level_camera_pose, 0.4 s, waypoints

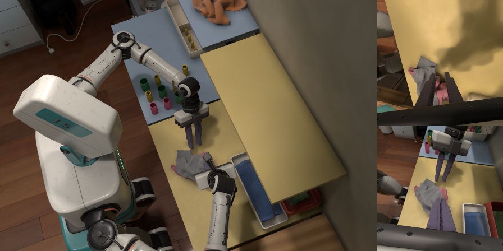R -47 1364 556, -20 79 58, 95 0 32, 3. L -100 1461 690, 1 89 -45, 81 25 53, 26. Base. Camera 1515, -8 88 47, 100 9 0
R488841389480579558595500532003 L475865423501589455581525553026 B500500500

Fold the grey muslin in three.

R488841389481579558595500531000 L474865422510590457587513547029
